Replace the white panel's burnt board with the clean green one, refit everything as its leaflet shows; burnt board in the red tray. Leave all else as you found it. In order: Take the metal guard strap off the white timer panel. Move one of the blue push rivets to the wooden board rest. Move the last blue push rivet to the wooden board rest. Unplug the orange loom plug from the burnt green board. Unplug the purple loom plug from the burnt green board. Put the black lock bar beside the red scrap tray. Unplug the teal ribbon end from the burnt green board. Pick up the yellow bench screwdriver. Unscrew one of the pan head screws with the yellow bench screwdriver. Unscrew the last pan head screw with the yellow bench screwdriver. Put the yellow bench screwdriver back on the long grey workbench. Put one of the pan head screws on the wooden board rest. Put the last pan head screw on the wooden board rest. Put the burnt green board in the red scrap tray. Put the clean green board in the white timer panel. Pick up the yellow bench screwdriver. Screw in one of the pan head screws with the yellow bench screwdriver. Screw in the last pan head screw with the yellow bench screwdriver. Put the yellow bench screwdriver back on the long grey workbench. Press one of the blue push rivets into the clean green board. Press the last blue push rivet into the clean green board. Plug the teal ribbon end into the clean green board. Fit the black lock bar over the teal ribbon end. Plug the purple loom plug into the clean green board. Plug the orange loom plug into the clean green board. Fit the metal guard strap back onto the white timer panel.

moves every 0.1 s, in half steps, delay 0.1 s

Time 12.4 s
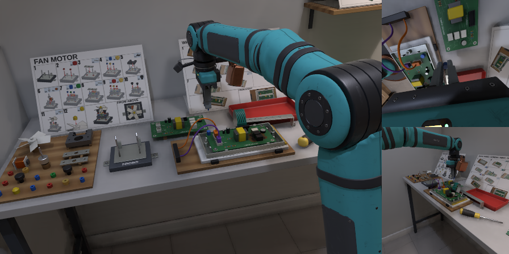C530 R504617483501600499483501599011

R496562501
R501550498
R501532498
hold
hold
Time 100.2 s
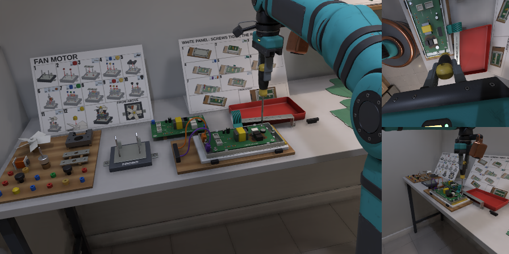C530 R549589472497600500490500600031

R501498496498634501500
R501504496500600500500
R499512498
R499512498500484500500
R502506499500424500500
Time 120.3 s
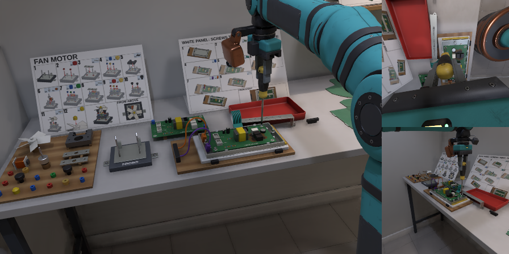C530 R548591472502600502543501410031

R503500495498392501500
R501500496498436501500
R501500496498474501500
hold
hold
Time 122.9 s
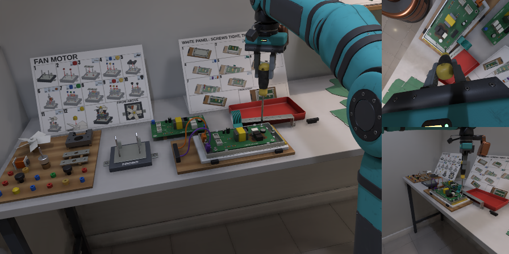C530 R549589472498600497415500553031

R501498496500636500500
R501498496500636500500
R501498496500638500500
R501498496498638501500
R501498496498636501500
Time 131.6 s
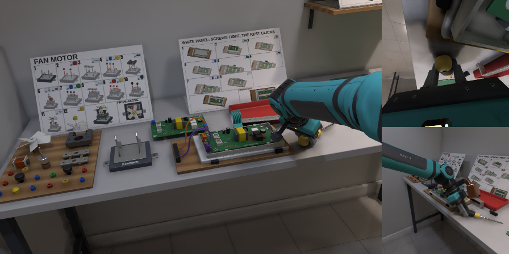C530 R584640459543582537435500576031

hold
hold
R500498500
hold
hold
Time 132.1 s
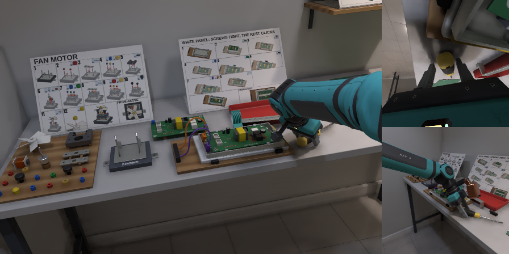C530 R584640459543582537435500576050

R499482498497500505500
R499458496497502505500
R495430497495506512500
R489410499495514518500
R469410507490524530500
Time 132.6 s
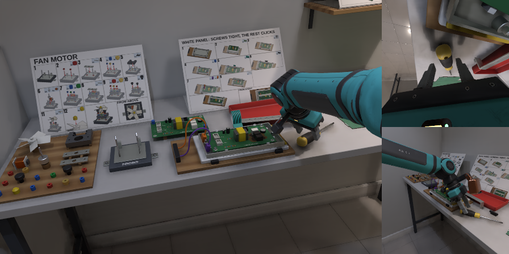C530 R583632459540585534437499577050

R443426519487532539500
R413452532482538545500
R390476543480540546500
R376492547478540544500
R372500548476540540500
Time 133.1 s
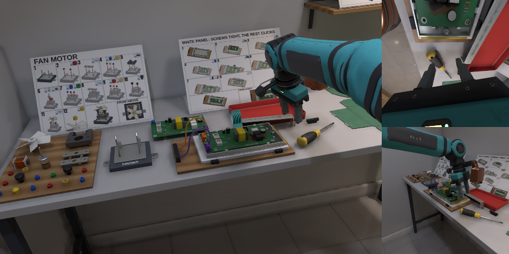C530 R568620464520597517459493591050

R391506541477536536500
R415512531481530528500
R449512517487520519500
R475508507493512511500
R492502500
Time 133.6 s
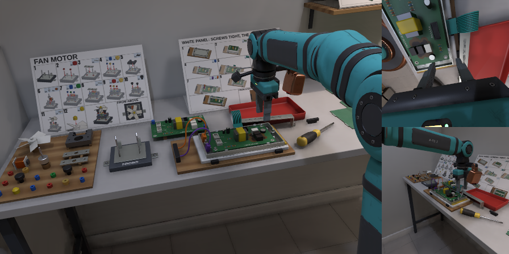C530 R549622472501600501482500598050

hold
hold
hold
R500498500500498500466
hold
R499498498500500500500
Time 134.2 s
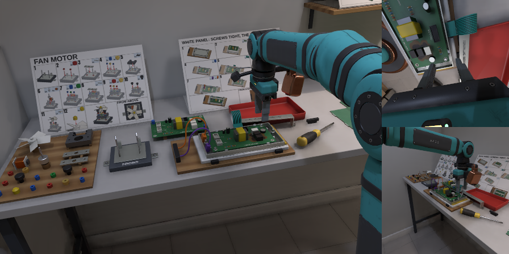C530 R548623472500600500483500599040

R501498498
hold
R501512498
R499534498
R499546498
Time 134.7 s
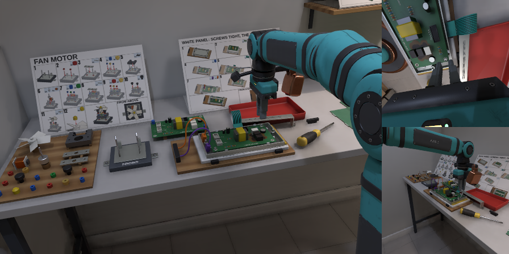C530 R548623472500600500483500599016

R500544500
R501528498
R501514498
R501502498
hold
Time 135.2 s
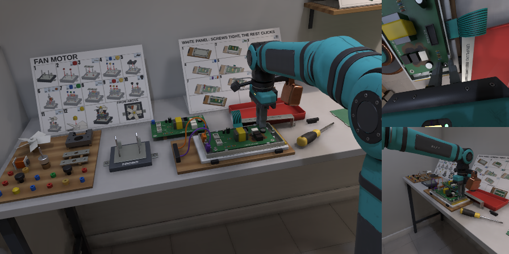C530 R548631472500600500483500599016

hold
R501498498500498500484
hold
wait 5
R500494500
hold
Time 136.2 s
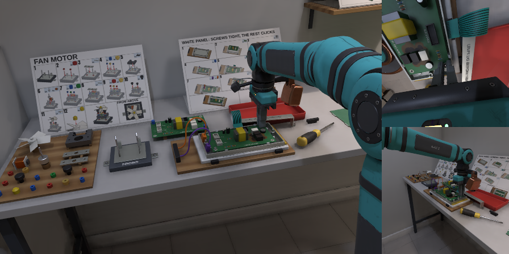C530 R548631472500600500482500598008

R499492498
R499490498
R499490498
R501484498
R501468498
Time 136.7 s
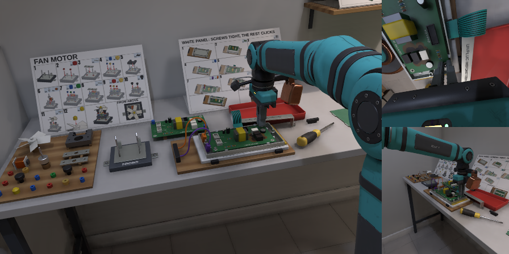C530 R548630472500600500482500598008

R495444504
R475422516
R449418534
R420440555
R398468570
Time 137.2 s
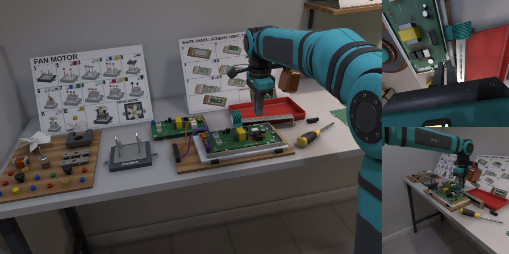C530 R545619474500600500482500598008

R383488578
R380496581
R380498579501502502500
R382498581
R381502579
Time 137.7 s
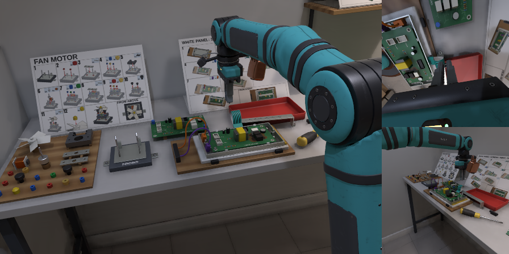C530 R521615491501600499482501598008

R389514575
R411542560
R439564541
R469570522
R488560508
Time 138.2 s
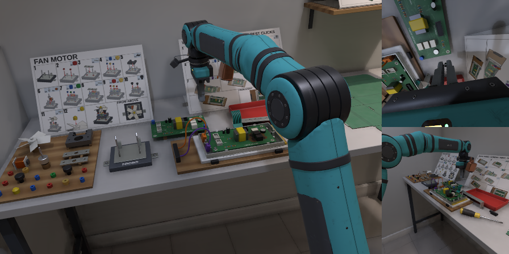C530 R500621506500600499483501599008

R498554501
R501544498
R501528498
hold
hold
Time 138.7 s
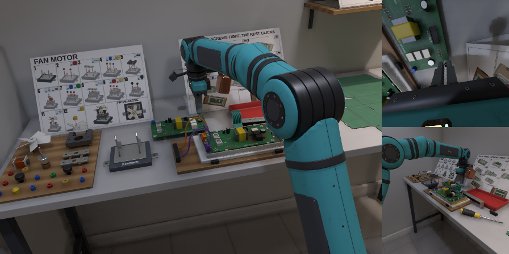C530 R498633507500600500483500599008

hold
R504504499
R506512498502500499500
R506520498
R504518499
R501512498
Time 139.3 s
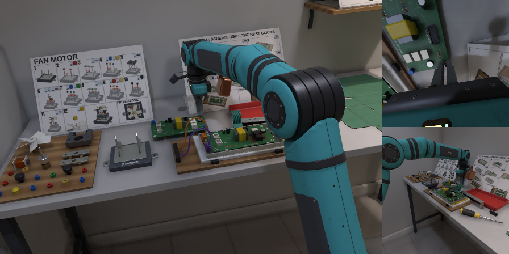C530 R498635507500600500483500599008

hold
hold
hold
R502496499500500500510
R502498499500500500508
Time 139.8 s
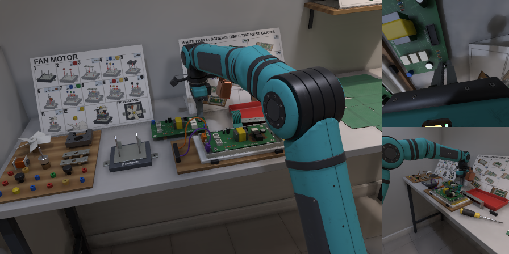C530 R498637507500600500483500599008

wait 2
R501496498
hold
R501492498
R501468498500492500500
R503440495500478500500
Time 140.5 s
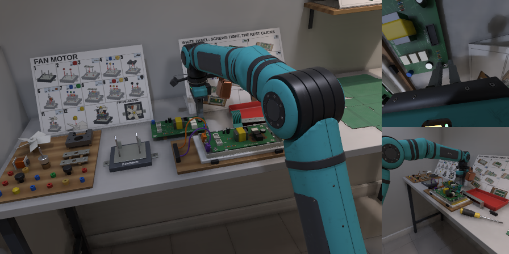C530 R498637507500600500483500598016

R504412486500454500500
R507404475500432500500
R513408459500418500500
R518422442500412500500
R522442420500410500500
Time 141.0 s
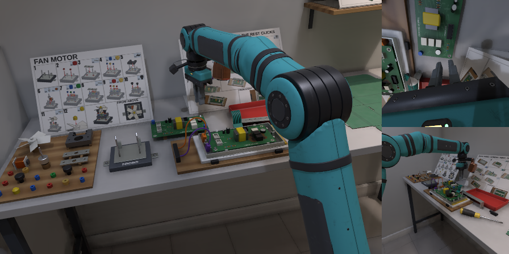C530 R499620502500600500444500583016

R528460404500410500500
R531478387500410500500
R535488377500410500500
R535494371500410500500
R532496369500410500500
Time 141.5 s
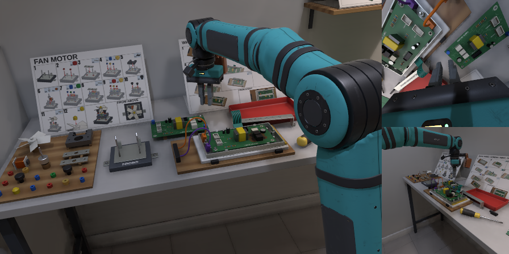C530 R505613481500600501405500530016

R526498367498410501500
R517498368498410501500
R508498366500412500500
R504500372500414500500
R501514398500430500500
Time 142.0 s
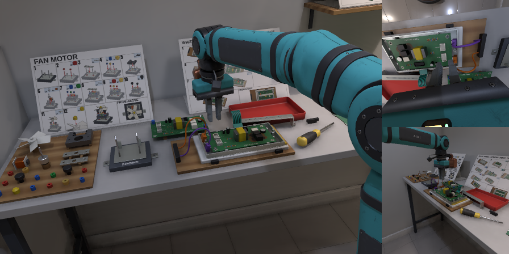C530 R509613453500600501407500464016

R501530433498448501500
R501546466498472501500
R500550485
R500536494500496500500
R501518498
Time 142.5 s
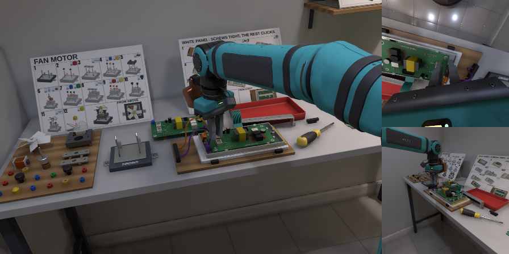C530 R509621441500600500421500438016

hold
hold
hold
R501518498
R501538498
R501546498
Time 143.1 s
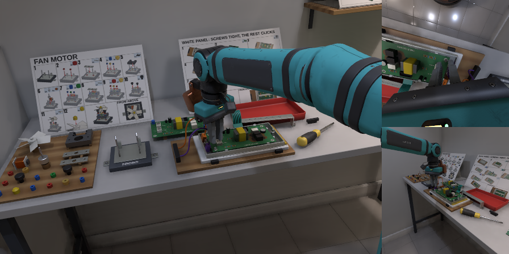C530 R509624441500600500422500438016

R501538498
R501522498
hold
hold
hold
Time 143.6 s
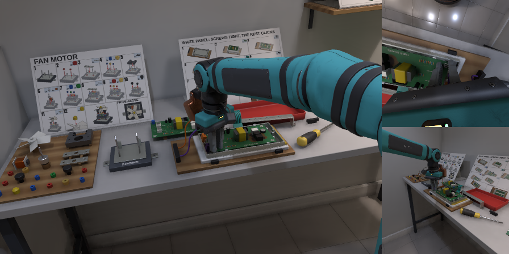C530 R509631441500600500421500438016

hold
R502498499500500500484
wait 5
R501496498
R501494498
R501492498
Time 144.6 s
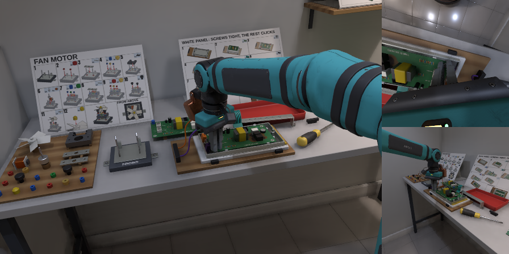C530 R509631441500600500421500438008

R501490498
R501488498
R501486498
R502470499
R502444499500502500500
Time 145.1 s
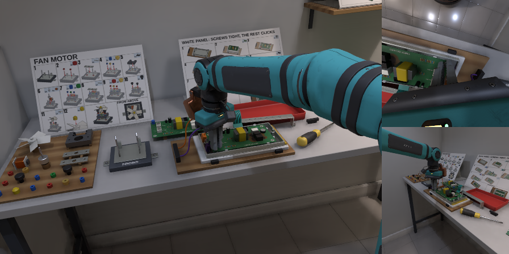C530 R509629441500600500421500438008

R502416501500516500500
R507394502500542500500
R514412521500564500500
R525456551500578500500
R517490587500584500500
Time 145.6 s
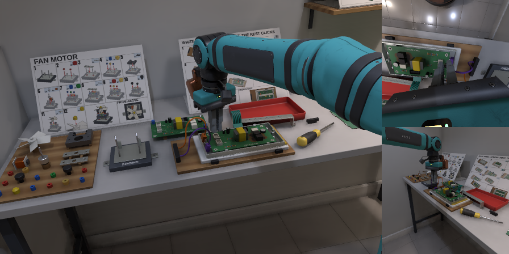C530 R510613442500600500411500455008

R492488613500586500500
R451474617500584500500
R414468605500586500500
R386478580500586500500
R364488555502584499500
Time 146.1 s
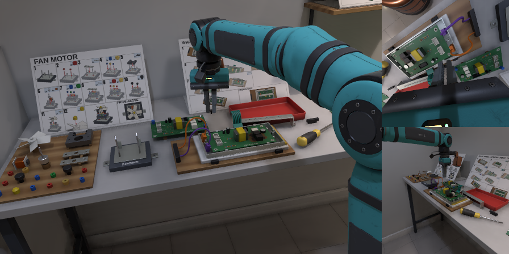C530 R505609464500600500401500516008

R353494537502582499500
R348496528500580500500
R354508527501584502500
R364526526501586502500
R387552521501588502500
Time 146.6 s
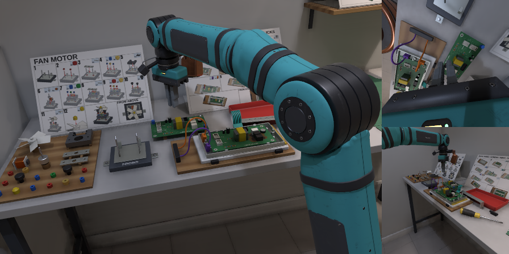C530 R475608474501600500429501570008

R419582514501588502500
R452594508501574502500
R478586502501550502500
R492570500
R499558498500510500500
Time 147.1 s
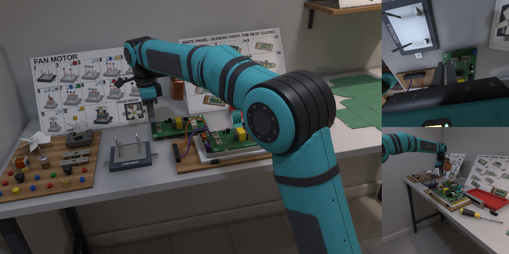C530 R458624477500600500479500598008

R501542498
R501524498
hold
hold
hold
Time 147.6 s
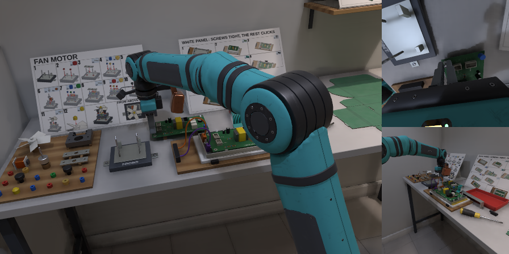C530 R457633477500600500484500599008

R504504499
R504510499
R502516499
R501516498
R501512498
hold
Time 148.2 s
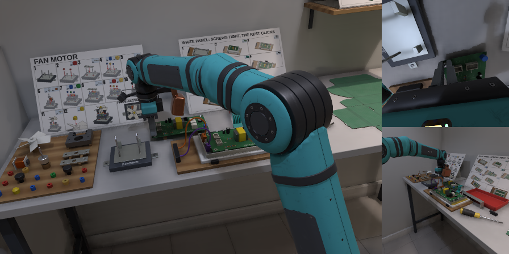C530 R457636477500600500483500599008

hold
hold
R501496498501500502540
R501496498501500502540
R501496498500500500530
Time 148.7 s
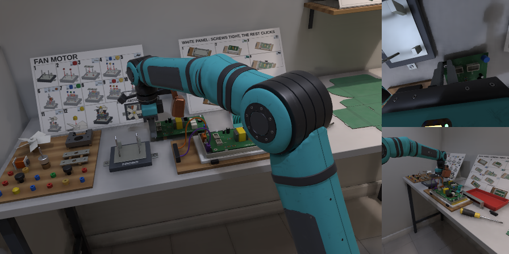C530 R457637477500600500483500599020

hold
hold
hold
R501492498
R504466499
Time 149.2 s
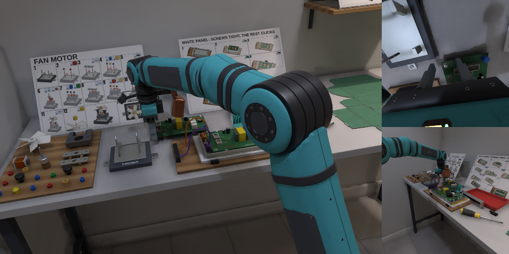C530 R457637477500600500483500599050

R508434498
R527400498
R551384497
R591398496
R623428493
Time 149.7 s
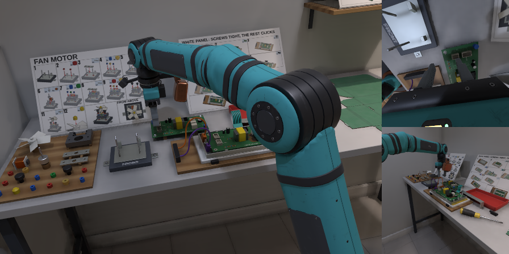C530 R462621477500600500483500599050

R645458489
R651478482500498500500
R652488472
R651492460
R649494448
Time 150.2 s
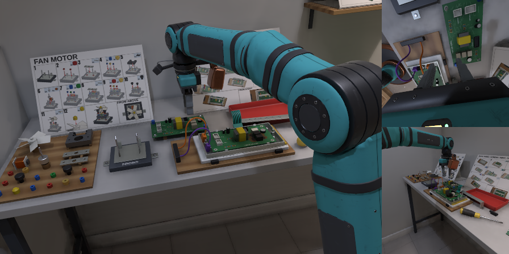C530 R493613474500600500483500598050

R644496437
R639502426
R626508419
R604514428
R575520442
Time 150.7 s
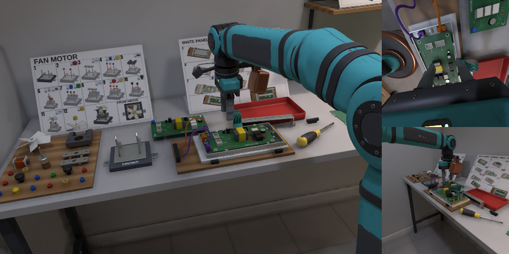C530 R522614460499600500483500598050

R542516467
hold
hold
hold
R501498498
hold
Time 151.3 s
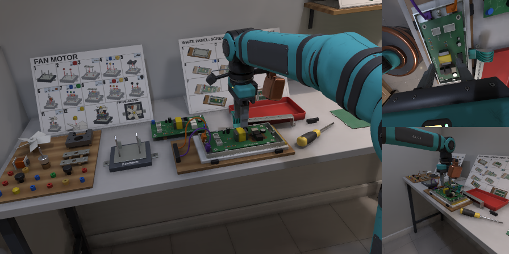C530 R529617455500600500483500598050

R501508498
R501526498
R501542498
R501550498
R499548498
R501540498
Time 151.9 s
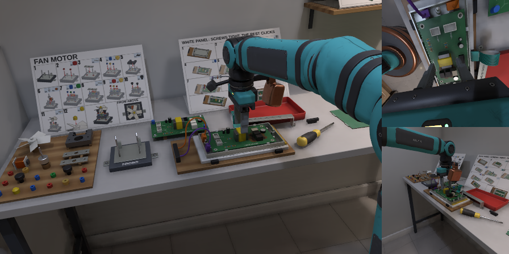C530 R529623455500600500483500598050

R499526498
R501512498
hold
R501498498
hold
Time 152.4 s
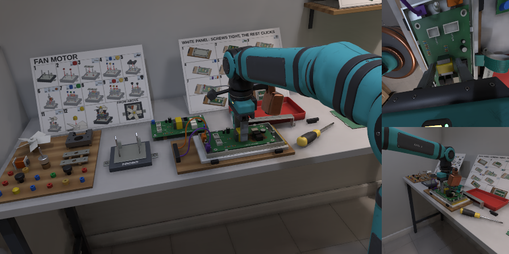C530 R529629455500600500483500598050

hold
R501498498500500500460
R501498498500500500460
R501498498500500500462
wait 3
R501492498
R501484498
R508468500
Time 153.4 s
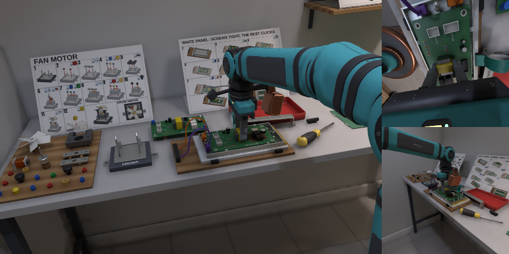C530 R529629454500600500483500598035

R521452502
R537434514
R546414530
R557418558
R568446588
